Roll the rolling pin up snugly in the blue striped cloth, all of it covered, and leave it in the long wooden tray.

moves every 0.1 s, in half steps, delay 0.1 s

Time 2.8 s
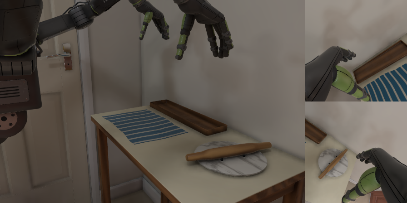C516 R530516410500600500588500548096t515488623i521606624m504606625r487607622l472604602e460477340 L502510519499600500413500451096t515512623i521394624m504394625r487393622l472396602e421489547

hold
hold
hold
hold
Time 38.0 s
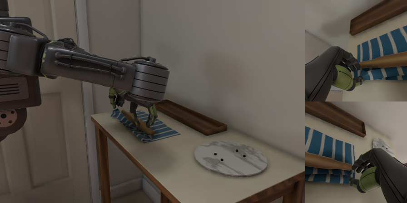C516 R493586472501600500599499511020t515529624i521564626m504564625r487565622l473567609e498532400 L460586531500600501439501421021t515471624i521435625m504435625r488435622l472434609e395526568

R498498498
R500500498 L498498498500500498500
R509504491 L497506492509502493500
R518510486 L496514483516504488500
R525514481 L495518479521506483500e524518485
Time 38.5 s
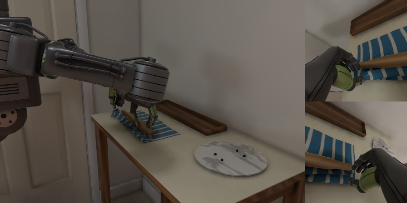C516 R493586472501600500599499511020t515529624i521564626m504564625r487565622l473567609e498532399 L459587531502600504439504421021t515471624i521435625m504435625r488435622l472434609e395527568

R525516481500500502500 L495522479521506483500e531512484
R518518486 L496520483514504486500e526506488
R509520493 L499518492509502493500e520504491
R502518498 L500518498e515498494
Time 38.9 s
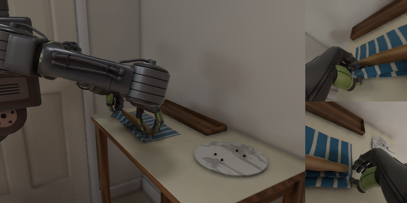C516 R498590469500600500599500511020t515529624i521564626m504564625r487565622l473567609e498533394 L459591527514598517437522425021t515471624i521435625m504435625r488435622l472434609e400529565

R498520498 L500518500e513496494
R498520500 L498516500e506496499
R498518500 L498514500500500498500e508494497
L500508500
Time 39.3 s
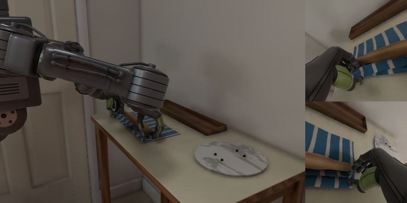C516 R499595468500600500599500511020t515529624i521564626m504564625r487565622l473567609e497535393 L459595527515597518437524426021t515471624i521435625m504435625r488435622l472434609e403529563

L500500500500500500500
R498498500
hold
Rt500505501i500494500m500495500r500495500l500495500 Lt500495500i500504500m500505500r500505500l500506500
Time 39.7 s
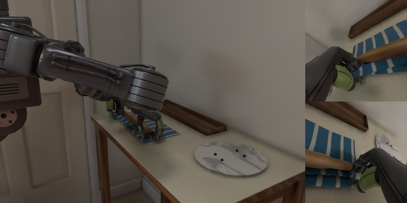C516 R499597468500600500599500511020t515529624i521564626m504564625r487565622l473567609e497535393 L460597527516597518437524426021t515471624i521435625m504435625r488435622l472434609e404528563

R500498498 L500498500
R502498498t500505500i500493500m500495500r500495500l500495500 L502498502t500495500i500504500m500505500r500505500l501506500
R502498498t500507500i500493500m500494500r500495500l500495500 L501498504t500496500i500504500m500505500r500505500l501506500
R502496498i500493500m500495500r500495500l500495500 L501496504t500496500i500504500m500505500r500505500l500506500
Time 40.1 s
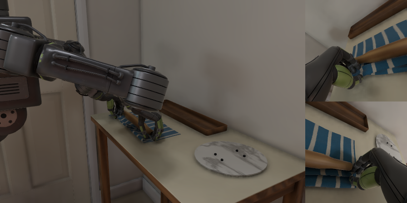C516 R499597468500600500599500511009t515534625i521558626m504559626r487560622l473562609e497535393 L460597528516597518437524426011t515466624i521439625m504441625r488440622l472440609e404528563

R503496496t500506499i500493499m500494499r500495500l500495500 L501496504t500496500i500504500m500505500r500505500l500506500
Rt500506499i500492498m500494499r500495500l500495500 L502496502t500496500i500505500m500505500r500506500l500506500
R502498498t500506500m500495500r500495500l500495500 L502498502t500496500i500505500m500505500r500506500l500506500
Rm500496501r500495500l500495500 L501498504t500495500i500505500m500505500r500506500
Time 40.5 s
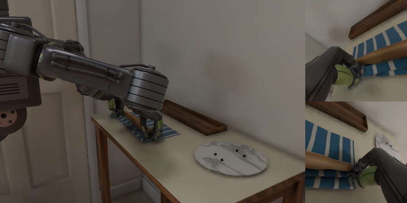C516 R500596468500600500599500511000t515539625i522552626m504552625r487553622l473555609e497535393 L461596529516597518437524426000t515461624i521445625m504447625r488447622l472448610e403528564

R500498498t500507499m500496500r500494500l500495500 Lt499495500i500505500m500505500r500505500
Rt501506498i499496499m500499499l500496500 L500498500t499494500i500505500m500505500
Rt501509497i499494498m500498499 Li500506499
Rm500499499 Lt500495498m500502499
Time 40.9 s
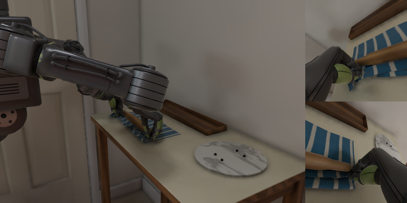C516 R500596468500600500599500511000t514541625i522551626m504549625r487547622l472549609e497535392 L461596529516597518437524426000t515458626i521449626m504452626r487453622l472451610e403527564

Lt501490497i500507498m501503498
hold
hold
R496488497t502511497i499494498m500498499 L498490500498500502500t501489497i499507498
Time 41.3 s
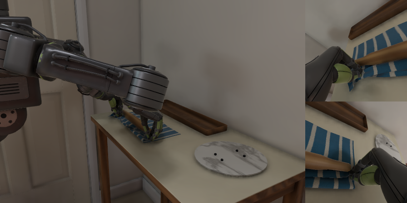C516 R500596468500600500599500511000t514541625i522550626m504549625r487547622l473549609e497535392 L461596529516597518437524426000t515457625i522450626m504453626r488453622l472451610e403527564

R494478497t502516495i499491497m500497499e504486499 L498480500493498505500t502484495i498509497m500504498
R495472495t502518493i498490496m500497498e504482499 L498476500493498505500t502482494i498511496m500505498
R493474495 L498478500493498505500
R492474497t503517494m501496498 L498478498493498507500t502482493
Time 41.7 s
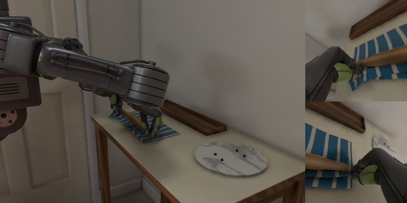C516 R499592467500600500599500511000t513543625i521551626m504549625r487547622l473549609e497533392 L461593529512598514437519425000t514456625i522450626m504452626r488453622l472451610e402525565

R492476497 L498480498493500505500i498511496m501505497
R496484497 L498486500
L498494500t501501499i499499500m500497499r500496500l500496500
hold
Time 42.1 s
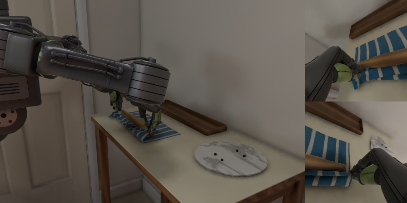C516 R498588467500600500599500511000t513543625i521551626m505550626r487547622l473549609e498531392 L461590529509599511437514424000t514456625i522450626m504452626r488453622l472451610e401522566

hold
Lt501497499i499503499
Lt501495499m500501500
L498498500500500502500i499504499
L498500502t501496499i500503499
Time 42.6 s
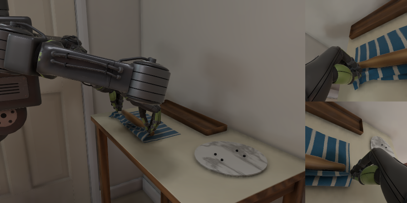C516 R498588467500600500599500511000t513543625i521551626m505550626r487547622l473549609e498531392 L461590529509599510437514424000t514457625i521448626m504450625r487449622l472447610e401522566

Lt501497499
L498498500t501499499i500502499m500500499
hold
Li500499500
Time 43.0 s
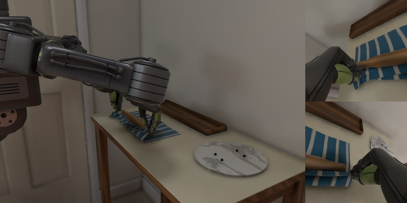C516 R498588467500600500599500511000t513543625i521551626m505550626r487547622l473549609e498531392 L460590529509599510437513424000t514459625i521451625m504450625r487449622l472447610e401522566

Lt501496499i500499500
hold
hold
hold
hold
hold
hold
Li501498500
Lt501496498
hold
hold
Lt501496499m500501500
Lt501495499i500499500
hold
Lt501496499i500498500
Lt501497499
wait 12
Li501497500
hold
hold
hold
L493498505498500502500
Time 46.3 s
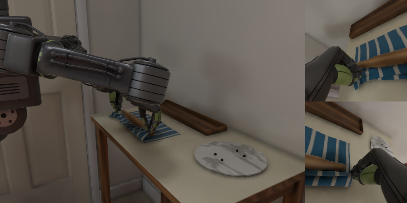C516 R498588467500600500599500511000t513543625i521551626m505550626r487547622l473549609e498531392 L460590529509599510437513424000t513460624i522451625m504450625r487449622l472447610e401522566

L486500510495500503500t500499499i501496501m500499500r500499500l500499500
L484500512493500503500t500504499i501494500m500494500r500494500l500495500
L482500512493500503500t500505500i501491501l501495500
L484500512495500505500t501510500i500487501m500490501r500493499l500491500
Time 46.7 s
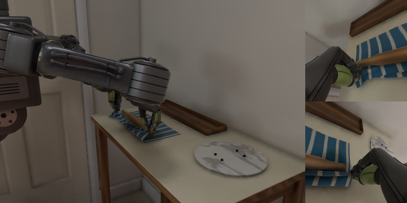C516 R498588467500600500599500511000t513543625i521551626m505550626r487547622l473549609e498531392 L458590531506600507437509423000t513461624i523448626m504447625r488446622l472444610e395521568

L484500512495500505500t501507500i499491500r500494500l500494500
L486502512495498503500t501507500i499492499m500492500r500492500l500492500
L486506510495500503500i499496499
L489510506495500503500
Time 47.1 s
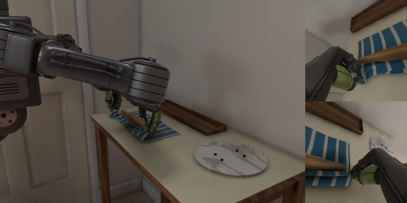C516 R498588467500600500599500511000t513543625i521551626m505550626r487547622l473549609e498531392 L455591534503600504437505423016t514469624i522438626m504439625r487439622l472437610e392520569

L493516503
L498518502
L498520500t501499500i500501500
L498520498
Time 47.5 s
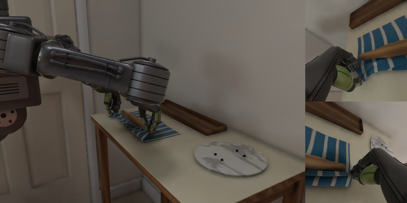C516 R498588467500600500599500511000t513543625i521551626m505550626r487547622l473549609e498531392 L454595535502600501437502423021t514471624i521435625m504436625r487435622l472433610e390522570

L498518498
L498510500
hold
Lt500500501
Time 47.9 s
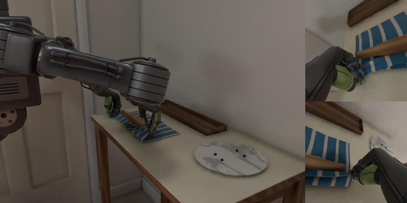C516 R498588467500600500599500511000t513543625i521551626m505550626r487547622l473549609e498531392 L454598535502600502437503423020t515470624i521436625m504436625r487435622l472433610e390524570

hold
Lm501499501
Lt500496500i499504500m500504500r500505500l500506500
L500504500t500495500m500504500
L502504502t500494500i500505500m500505500r500505500l500506500
L501504504t500495500i500505500m500504500r500506500l500506500
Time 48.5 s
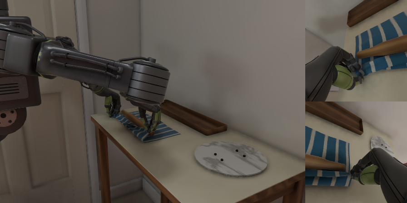C516 R498588467500600500599500511000t513543625i521551626m505550626r487547622l473549609e498531392 L454598535502600501437502423013t515467625i521439625m504439625r487439622l472439610e390523570

L501504506t500495500i500505500m500504500r500505500l500506500
L501504506t500494500i500505500m500505500r500506500l500506500
L501504504t500494499i500505500m500504500r500506500l500506499
L501504504t500494499i500505500m500504500r500506500l501506499
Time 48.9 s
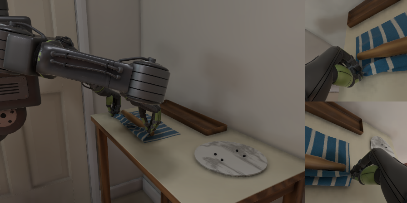C516 R498588467500600500599500511000t513543625i521551626m505550626r487547622l473549609e498531392 L455598536502600501437502423002t515462625i521445625m504445625r487446622l472446610e390523570

L501504504t500494500i500505500m500504501r500506500
Lt500495500i500505499m500504500
Lt501498499i500505499m500505500
Lt501493498i500504499m500501499
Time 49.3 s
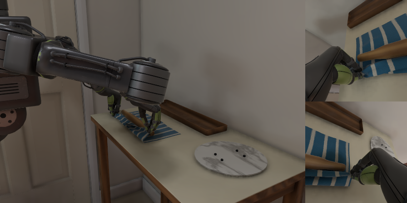C516 R498588467500600500599500511000t513543625i521551626m505550626r487547622l473549609e498531392 L455598537502600501437502423000t514461626i521448626m504449626r487452622l473451609e390523570

Lt501489496i499506498m500502499
hold
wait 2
L496496501t502487496i500506498
L496486501t502483495i499509497m501503499
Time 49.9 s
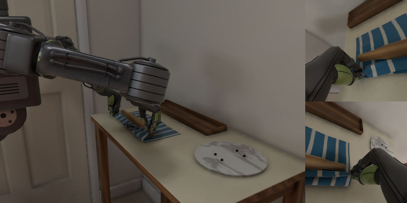C516 R498588467500600500599500511000t513543625i521551626m505550626r487547622l473549609e498531392 L455598537502600501437502423000t514461625i521449626m504450625r487453622l473451609e390523570

L498478500t502481493i499510496m501504498
L498476498
L500474500
L504472501
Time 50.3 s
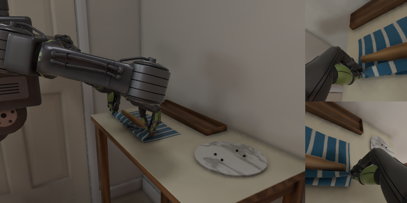C516 R498588467500600500599500511000t513543625i521551626m505550626r487547622l473549609e498531392 L455594537502600501437502423000t515460625i521448626m504450626r487453622l473451609e389521570

L506472501
L504476501
L502484500
hold
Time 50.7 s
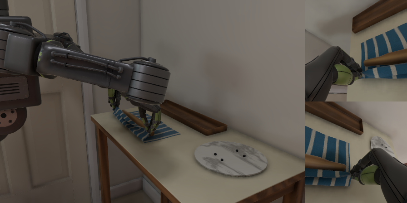C516 R498588467500600500599500511000t513543625i521551626m505550626r487547622l473549609e498531392 L456589538502600501437502423000t515460625i521448626m504450626r487453622l473451609e389518570

hold
L498498500
R500496500 L500498500
R511490506 L511492506
R527482512 L522486513
R534486517 L528490516
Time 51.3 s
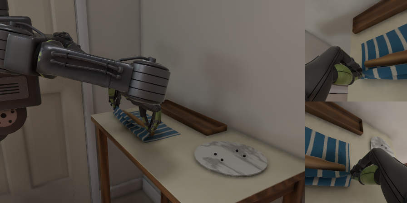C516 R500587468500600500599500511000t513543625i521551626m505550626r487547622l473549609e498530392 L458588539502600502437502423000t515460625i521448626m504450626r487453622l473451609e389518570

R534494519 L528496516
R532500519 L528500516
R532504517e502494512 L526502516
R528510514 L522506513
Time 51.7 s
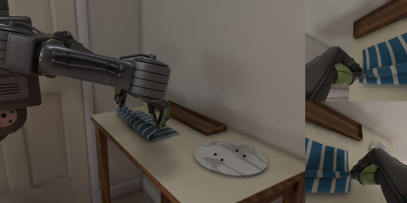C516 R507586472500600500599500511000t513543625i521551626m505550626r487547622l473549609e498530394 L464587542502600501437502423000t515460625i521448626m504450626r487453622l473451609e391517570

R524512514 L521510511
R517516510 L515512506
R513520508 L509514505
R511522506 L507514505
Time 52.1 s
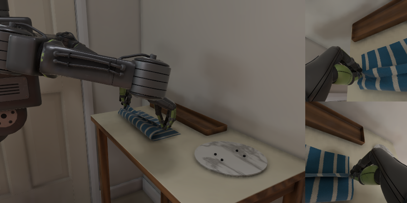C516 R513589475500600500599500511000t513543625i521551626m505550626r487547622l473549609e498530396 L469590545502600501437502423000t515460625i521448626m504450626r487453622l473451609e393518569

R510518503 L508514503
R506510503 L504508501
hold
hold
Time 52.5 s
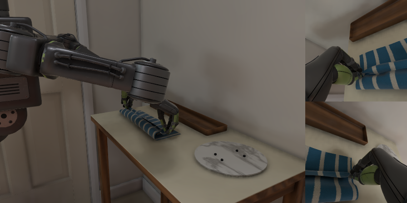C516 R515593476500600500599500511000t513543625i521551626m505550626r487547622l473549609e498532398 L470593546502600501437502423000t515460625i521448626m504450626r487453622l473451609e394520569

hold
R498498498
L500498500m500504498
R502504500t503510496i500494497m500499498r500504500l499503500 L502500500t502488496i499506498m500500499r500497500l499497501
R508510503t502497499i501504500m499508501r500510500l499508500 L506504501t501500498i500494500m500493499r500490500l499490501
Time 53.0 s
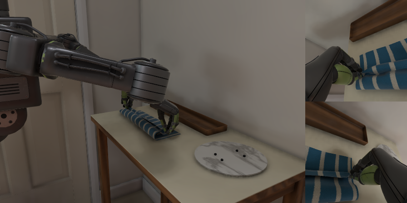C516 R515594476500600500599500511000t513543625i521551626m505550626r487547622l473549609e498532398 L470593546502600502437502423000t515460625i521448626m504450626r487453622l473451609e394520569

R509508505t502487500i500507499m500510500r500513500l499514500 L508504503t501510500i500489500m500488500r500487500l499484501
R509502505t502485500i500513500m500512500r500516501l500514500 L507502505t501512500i500487500m500487500l500489500
R507500505t501487500r500509500 L507502505t500511500i500490499m500492500r500492500
R507500505t500495500i500507500m500505500r500505500l501505500 L508500503t500505500i500496499m500497500r500494500l501496499e508494497
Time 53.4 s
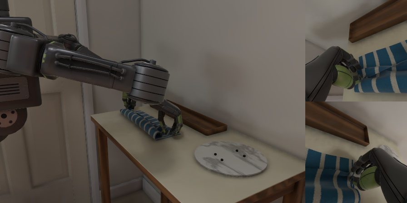C516 R518595478500600500599500511018t515530624i521563626m504562625r487564622l472565609e498533399 L472594547502600502437502423019t515469624i521436626m504436625r487439622l472437610e396521568

R507498505i500501500 L508498503
R508496503 L510496503i500501500
R509488505 L511490506l500499500
R511476508 L517478509
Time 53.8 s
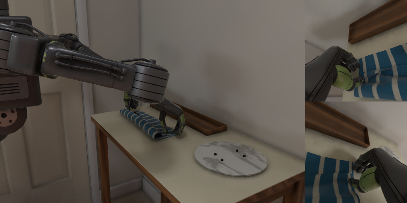C516 R519595478500600500599500511021t515529624i521564626m504564625r487565622l473566609e498533400 L474594548502600501437502423021t515471624i521435625m504436625r487435622l473433609e397520568

R505464509 L518466505
R499456508e505476509 L515458496
R495456507e505476509 L511458494
R495460507e503482507 L511462494
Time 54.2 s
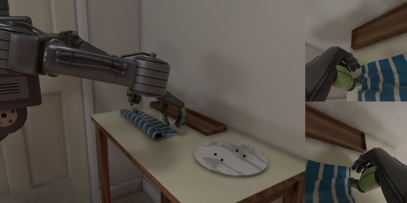C516 R520588481501600500599500511020t515529624i521564626m504564625r487565622l473566609e498529401 L478587549502600502437502423021t515471624i521436625m504436625r487435622l473433609e398517567

R495476505e501492504 L505476495
Re501492504
R498498498
hold
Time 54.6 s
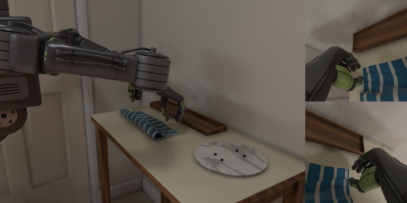C516 R520584482500600500599500511020t515529624i521564626m504564625r487565622l473566609e499526402 L479583548502600502437502423021t515471624i521436625m504436625r487435622l473433609e399515567

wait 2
Rt503502500i500504500m500501500
Rt524511498i501522501m499512503r500505501l499501500
Rt545530486i503552492m499538504r499521502l497508500
Rt547547471i504564480m500568492r497554495l492528496
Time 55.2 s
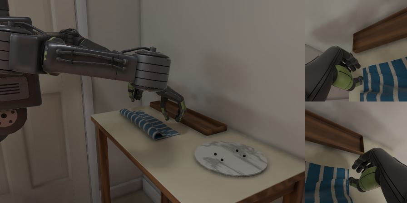C516 R520584482500600500599500511025t529534624i522577627m504571627r487567622l472567609e499526402 L479583548502600502437502423021t515471624i521436625m504436625r487435622l473433609e399515567

Rt525556458i504551475m501572476r496566482l488546484
Rt496550460i502527481m501545478r496556474l490542480
Rt491529476i501510491m501518486l495528480
Rt494512489i501507493m500509491r499511489l499512489
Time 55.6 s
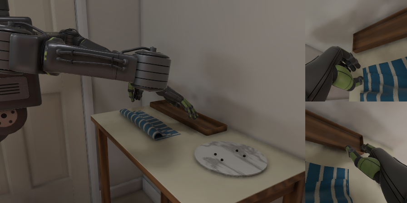C516 R520584482500600500599500511031t564596579i526638603m504646609r483639604l460614594e499526402 L479583548502600502437502423021t515471624i521436625m504436625r487435622l473433609e399515567

Rt495504498r500503496l500506494
R493500503502498498500 L492494503500504500500t500503500i500496500m500496500r500497500l500497500
R478504513505496493500 L478488515500510500500
R458510524506492487500t500499500 L459478530502518498500t500509500i500490500m500490500r500490500l500490500
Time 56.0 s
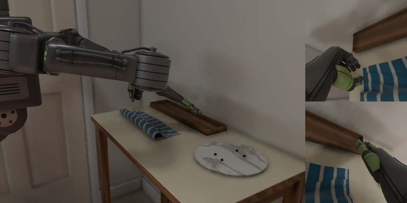C516 R520584482501600501599499512030t558603574i527643597m504653602r482644598l460623585e499526402 L479583548502600501436502423022t515472624i521435625m504435625r487435622l473433609e398514567

R440516536510488483500t501500500 L439470544502528498500
R427520546513486478500t499500500 L428466552502532498500t500509500i500491500m500492500r500491500l500491500
R418524549516486476500 L428466552502532498500t500509500i500492500m500492500r500492500l500494500
R418524551516486476500e480536556 L439470544500530498500t500509500i500492500m500492500r500492500l500492500
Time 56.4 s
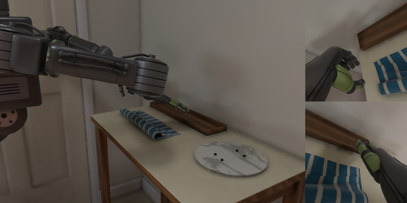C516 R508587490513599508597485519030t557603574i527643597m504654602r482645597l460623585e497532408 L467577558503600503423504437040t515480625i521425625m504425625r487425622l472423609e378512573

R420526551516486476500e475536561 L457478532500522498500i500494500m500494500
R420526551516484474500e471538562 L475486519502512500500
R420526549516484476500e465540564 L489492505
R422526547518486476500e459540563 L498496498500502500500t500501500l500499500
